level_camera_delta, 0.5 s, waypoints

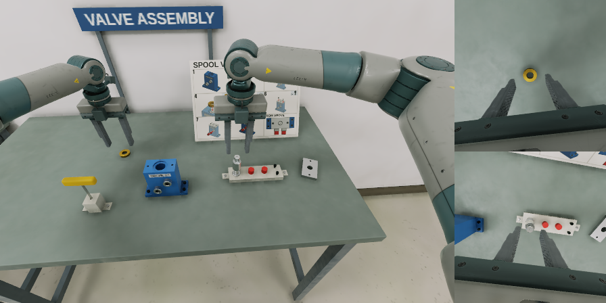R 32 430 467, 0 100 0, 100 0 8, 44. L -383 497 572, 0 100 0, 100 0 8, 68. Camera 559, 0 69 73, 100 0 0

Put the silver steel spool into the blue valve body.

R499534499500500499500 L499500500
